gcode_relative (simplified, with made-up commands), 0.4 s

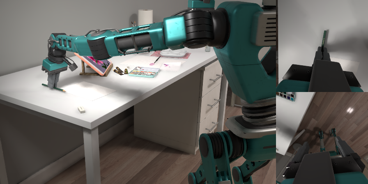R 406 56 988, 0 0 -100, 0 -100 0, 94. L 523 663 764, 26 22 -94, 65 -76 0, 7. Camera -776 579 1186, 92 -21 -34, -22 -98 0

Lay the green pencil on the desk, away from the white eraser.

T1 G91 G1 X-0.1 Y0.1 Z0.0
T2 G91 G1 X0.2 Y0.1 Z-5.3 A0.0 B0.0 C0.0 S5.4
